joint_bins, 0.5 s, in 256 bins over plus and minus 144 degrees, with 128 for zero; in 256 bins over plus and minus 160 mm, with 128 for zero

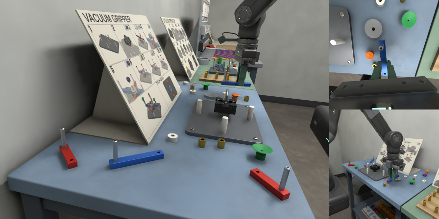R joints 16 34 108 0 38 -29, 412 -168 59, 0 0 -100, 24 -97 0, 15. Torso joints 469. Camera 426 703 257, 27 -89 -36, -95 -31 5

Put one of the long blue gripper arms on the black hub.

117 125 129 128 130 177 20 128
